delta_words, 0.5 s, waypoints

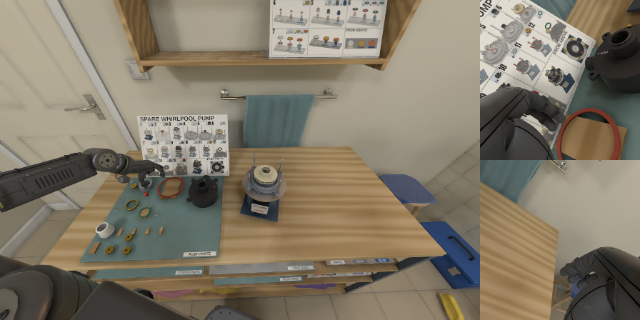R 478 227 147, 0 100 0, 31 0 95, 81, tips 13 -10 103, 18 89 104, 3 90 105, -11 90 102, -24 88 86. L -343 488 421, 0 100 0, -57 0 -82, 60, tips 13 -3 105, 20 -76 106, 5 -75 106, -8 -34 55, -18 -33 50. Base. Head 18 42. Camera 610, 0 67 74, 100 0 0

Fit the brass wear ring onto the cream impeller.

R right 0 tipaway 0 L left 93 down 28 near 30 ccw 39 open 1t500500500i500500500m500500500l500501500 B500500500
